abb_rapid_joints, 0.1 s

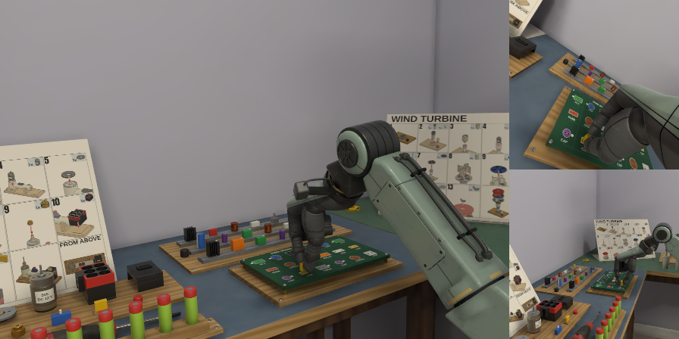R joints 20 -3 135 -9 -90 11, 493 -167 802, 11 -5 -99, 82 -56 11, 0, tips 19 46 148, 22 69 150, 8 54 76, -13 51 67. Torso joints 505. Base. Camera 130 513 1104, 56 -81 -18, -83 -56 -4
MoveAbsJ [20.3,-2.6,135.5,-8.8,-90.0,11.0], vmax, fine, tool0;
g_MoveTo 0.0;
Set_thumb [19.5,46.1,148.4];
Set_index [22.3,68.8,149.9];
Set_middle [8.2,53.9,75.8];
Set_ring [-13.4,51.4,67.3];
Set_torso [504.8];
Set_base [0.0,0.0,0.0];

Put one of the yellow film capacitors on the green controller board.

MoveAbsJ [20.4,-3.0,135.3,-8.8,-89.4,11.0], vmax, fine, tool0;
Set_thumb [20.6,58.6,144.0];
Set_index [23.7,57.5,146.0];
Set_middle [8.1,54.0,76.3];
Set_ring [-13.3,50.6,67.9];
